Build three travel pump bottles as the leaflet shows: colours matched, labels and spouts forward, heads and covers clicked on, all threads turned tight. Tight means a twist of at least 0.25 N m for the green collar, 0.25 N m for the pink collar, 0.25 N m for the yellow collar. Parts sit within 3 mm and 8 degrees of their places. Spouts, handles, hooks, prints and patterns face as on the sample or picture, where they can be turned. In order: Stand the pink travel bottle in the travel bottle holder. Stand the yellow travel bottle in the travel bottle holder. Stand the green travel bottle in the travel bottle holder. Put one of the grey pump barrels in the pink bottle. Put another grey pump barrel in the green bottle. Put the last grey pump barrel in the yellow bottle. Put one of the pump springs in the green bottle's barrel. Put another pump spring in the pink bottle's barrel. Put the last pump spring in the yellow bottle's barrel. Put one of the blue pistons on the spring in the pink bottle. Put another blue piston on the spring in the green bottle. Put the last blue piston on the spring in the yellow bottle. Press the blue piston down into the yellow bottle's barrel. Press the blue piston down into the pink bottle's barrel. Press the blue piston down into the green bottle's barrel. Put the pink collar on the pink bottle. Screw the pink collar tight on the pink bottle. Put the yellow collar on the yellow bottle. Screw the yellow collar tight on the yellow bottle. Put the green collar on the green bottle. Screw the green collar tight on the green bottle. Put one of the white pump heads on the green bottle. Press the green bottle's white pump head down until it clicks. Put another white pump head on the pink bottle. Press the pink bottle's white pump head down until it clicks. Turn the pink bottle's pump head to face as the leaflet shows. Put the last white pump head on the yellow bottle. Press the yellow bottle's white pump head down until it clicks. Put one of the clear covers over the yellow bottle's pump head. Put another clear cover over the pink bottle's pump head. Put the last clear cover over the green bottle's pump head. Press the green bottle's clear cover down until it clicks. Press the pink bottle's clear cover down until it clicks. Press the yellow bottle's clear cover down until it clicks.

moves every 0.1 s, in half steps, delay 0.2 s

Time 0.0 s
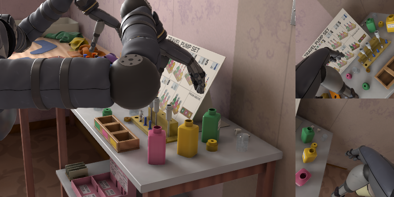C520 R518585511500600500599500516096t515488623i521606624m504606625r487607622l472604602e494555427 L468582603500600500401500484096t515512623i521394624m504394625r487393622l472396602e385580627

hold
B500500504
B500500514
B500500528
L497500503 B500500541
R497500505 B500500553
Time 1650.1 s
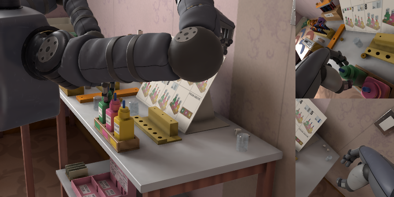C520 R540566523500600500578500562037t515521625i524573625m506573625r490540566l479539560e520543430 L467616584500600500489500401038t515480625i524427625m506427625r490460566l478461560e428538622

hold
hold
L500498500498500500500
hold
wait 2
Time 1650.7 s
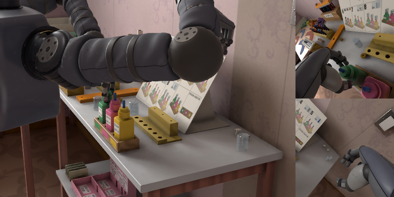C520 R540566523500600500578500562037t515521625i524573625m506573625r490540566l479539560e520543430 L467616584500600500488500401038t515480625i524427625m506427625r490460566l478461560e427538622

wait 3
L498502500502498500500
hold
L500500500500500500500
hold
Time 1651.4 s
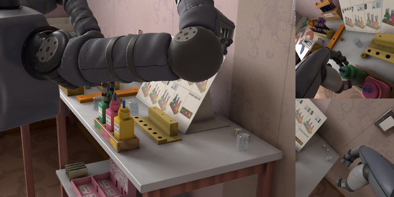C520 R540566523500600500578500562037t515521625i524573625m506573625r490540566l479539560e520543430 L467616584500600500489500401038t515480625i524427625m506427625r490460566l478461560e428538622

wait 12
L500500500
hold
hold
hold
hold
hold
hold
hold
hold
hold
hold
L500500498
L500500498500502500500
hold
hold
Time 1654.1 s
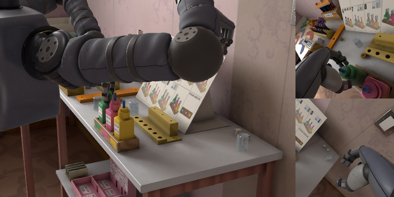C520 R540566523500600500578500562037t515521625i524573625m506573625r490540566l479539560e520543430 L467616584500600500489500401038t515480625i524427625m506427625r490460566l478461560e428538622

hold
hold
L500500502500498500500
hold
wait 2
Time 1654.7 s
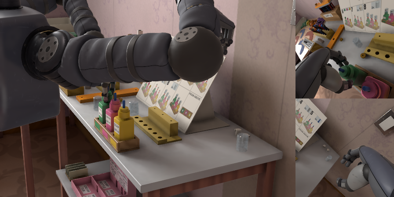C520 R540566523500600500578500562037t515521625i524573625m506573625r490540566l479539560e520543430 L467616584500600500488500401038t515480625i524427625m506427625r490460566l478461560e428538622

hold
hold
L498498500
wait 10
L500502498
hold
hold
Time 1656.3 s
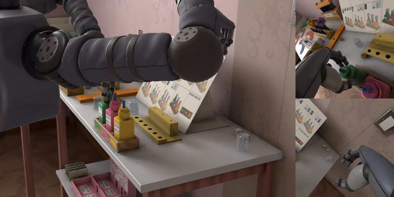C520 R540566523500600500578500562037t515521625i524573625m506573625r490540566l479539560e520543430 L467616584500600500489500401038t515480625i524427625m506427625r490460566l478461560e427538622

hold
L500500500
hold
hold
L500498502
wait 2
L500500500
hold
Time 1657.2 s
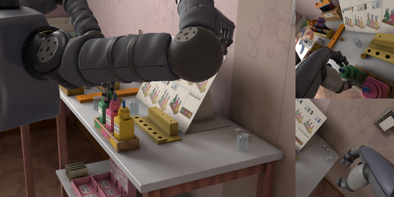C520 R540566523500600500578500562037t515521625i524573625m506573625r490540566l479539560e520543430 L467616584500600500489500401038t515480625i524427625m506427625r490460566l478461560e428538622

hold
hold
hold
hold
L500500498
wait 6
L499500502
hold
hold
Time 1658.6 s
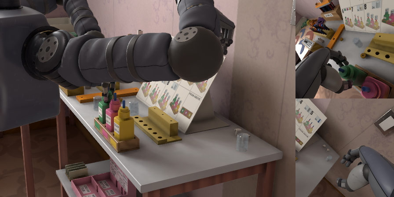C520 R540566523500600500578500562037t515521625i524573625m506573625r490540566l479539560e520543430 L467616584500600500489500401038t515480625i524427625m506427625r490460566l478461560e428538622

hold
hold
hold
L500500498
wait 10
L500498502
hold
hold
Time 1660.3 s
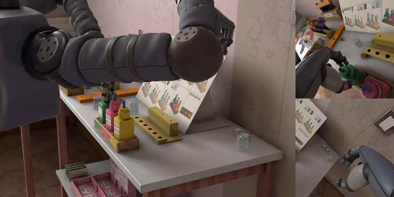C520 R540566523500600500578500562037t515521625i524573625m506573625r490540566l479539560e520543430 L467616584500600500489500401038t515480625i524427625m506427625r490460566l478461560e428538622

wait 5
L498502499
hold
L500500500
hold
hold
